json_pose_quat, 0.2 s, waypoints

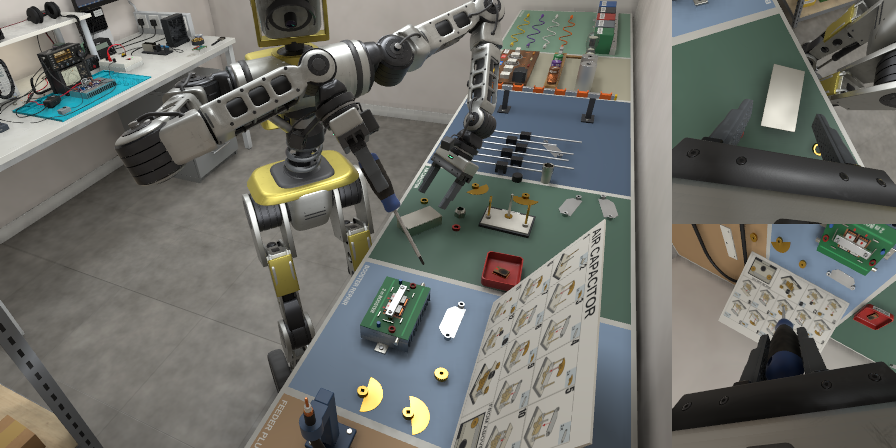R 446 3 350, 63 23 -74, -77 32 -55, 33. L 179 278 79, 5 -61 -79, -100 -10 1, 76. Base. Camera 1045 -276 772, -76 25 -60, 37 93 -7
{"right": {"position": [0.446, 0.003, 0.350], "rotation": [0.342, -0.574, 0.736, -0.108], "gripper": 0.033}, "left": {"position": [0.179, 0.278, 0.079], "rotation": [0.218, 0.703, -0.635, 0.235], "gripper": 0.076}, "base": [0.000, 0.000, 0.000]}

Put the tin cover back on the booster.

{"right": {"gripper": 0.024}, "left": {"position": [0.180, 0.265, 0.063]}}
